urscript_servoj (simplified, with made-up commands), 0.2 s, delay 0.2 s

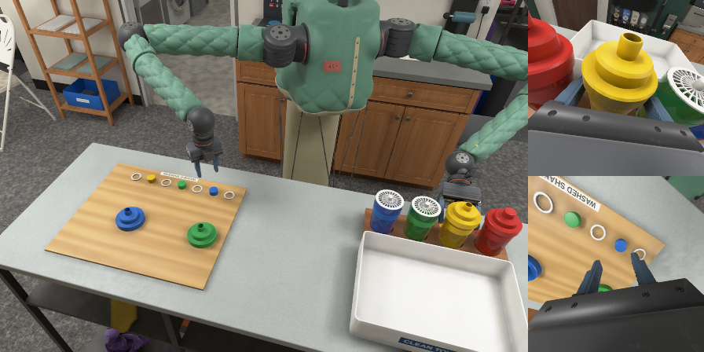R joints 69 102 -79 132 -93 79 13, 449 -566 120, 0 0 -100, -29 96 0, 52. L joints 89 55 -113 119 -5 -39 -83, 812 173 117, 85 -39 -34, -42 -91 0, 92. Torso joints 739. Base. Camera 1441 -554 987, -73 14 -67, 18 98 1
right: servoj([1.2055, 1.7842, -1.3855, 2.2974, -1.6302, 1.3867, 0.2315])
right: rq_move(135)
left: servoj([1.5613, 0.9654, -1.9697, 2.0797, -0.0895, -0.6763, -1.4407])
left: rq_move(43)
set_torso([0.739])
set_base([0.000, 0.000, 0.0000])

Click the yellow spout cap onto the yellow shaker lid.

right: servoj([1.2002, 1.9223, -1.4562, 2.2184, -1.6133, 1.3058, -0.0926])
left: servoj([1.5594, 0.9645, -1.9695, 2.0774, -0.0912, -0.6756, -1.4394])
set_torso([0.740])
set_base([0.000, 0.000, -0.0001])
